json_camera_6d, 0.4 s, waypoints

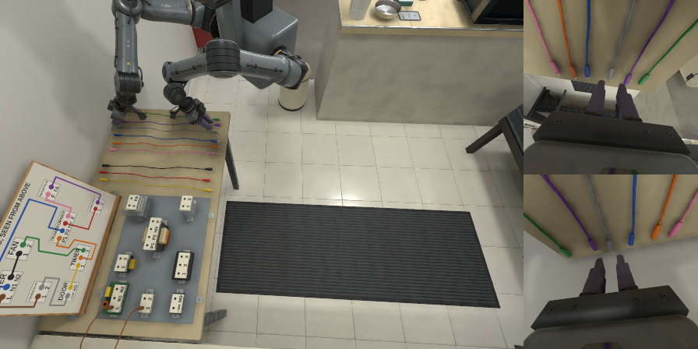R -659 -248 1157, -60 32 74, -6 90 -44, 23. L -235 -224 1143, 48 41 78, 6 -90 43, 23. Base. Camera 986, -1 -44 -90
{"right": {"position": [-0.659, -0.248, 1.157], "rotation": [0.800, 0.303, 0.517, -0.057, 0.897, -0.438], "gripper": 0.023}, "left": {"position": [-0.235, -0.224, 1.143], "rotation": [-0.876, 0.158, 0.455, 0.061, -0.900, 0.431], "gripper": 0.023}, "base": [0.000, 0.000, 0.000]}

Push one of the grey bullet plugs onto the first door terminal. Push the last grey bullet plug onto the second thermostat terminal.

{"right": {"position": [-0.666, -0.228, 1.197], "rotation": [0.794, 0.310, 0.523, -0.060, 0.896, -0.440], "gripper": 0.023}, "left": {"position": [-0.228, -0.202, 1.181], "rotation": [-0.879, 0.167, 0.447, 0.054, -0.896, 0.440], "gripper": 0.023}, "base": [0.000, 0.000, 0.000]}
